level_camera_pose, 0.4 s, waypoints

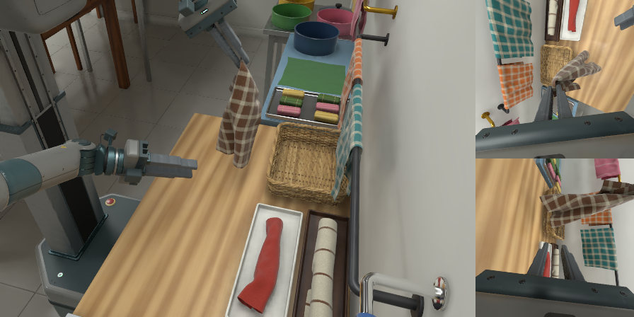R -102 643 675, 92 33 23, 37 -91 -19, 32. L 21 420 831, 57 82 2, -82 57 -4, 10. Base. Camera 1616, 2 67 75, 100 -3 0
R474661419592533523537409481032 L505605458557582502418557496010 B500500500

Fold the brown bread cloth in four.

R473656419595530514533417455032 L506605449544589512414546477006
